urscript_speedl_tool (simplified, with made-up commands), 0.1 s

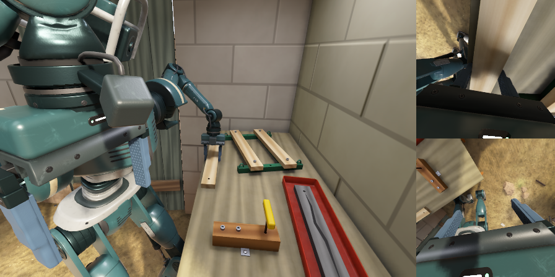R -116 161 171, 0 100 0, -42 0 -91, 110. L 23 485 842, -3 98 -20, 99 1 -11, 56. Base. Camera 1322, 0 41 91, 100 0 0

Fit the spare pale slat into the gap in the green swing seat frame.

right: speedl(in_tool([0.000, 0.000, 0.000, 0.00, 0.00, 0.00]), a=5)
right: rq_move(0)
left: speedl(in_tool([-0.003, 0.002, -0.020, 0.00, 0.00, 0.00]), a=5)
left: rq_move(149)
set_base([0.000, 0.000, 0.00])
